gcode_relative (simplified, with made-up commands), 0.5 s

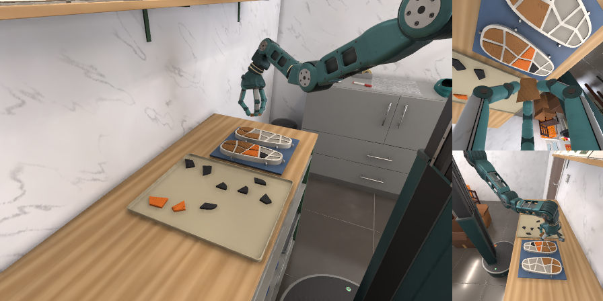R 406 -410 200, -12 31 -94, -94 27 20, 35, tips 0 -24 152, 23 14 152, -23 13 152. Base. Camera 416 602 622, 9 -85 -51, -99 -11 1

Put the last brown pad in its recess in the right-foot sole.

G91 G1 X-10.8 Y-116.3 Z31.0 A-7.1 B-6.4 C-22.6 S20.7
